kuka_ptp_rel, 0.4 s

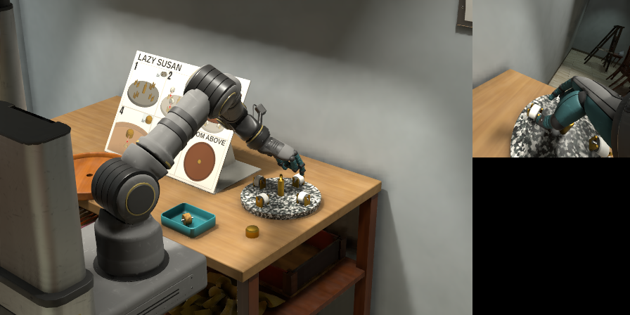R joints 10 52 37 85 93 -69 -17, 618 22 71, 51 0 -86, 0 -100 0, 25, tips 13 13 104, 12 65 105, 5 37 56. Torso joints 480. Base. Camera -805 -1039 917, 68 60 -42, 65 -76 -1

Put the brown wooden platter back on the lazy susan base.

PTP_REL {A1 0.17, A2 -0.41, A3 0.10, A4 0.42, A5 0.14, A6 0.00, A7 0.02}
GRIP(26.5)
SET_middle({middle_x 0.0, middle_y 0.6, middle_z 3.8})
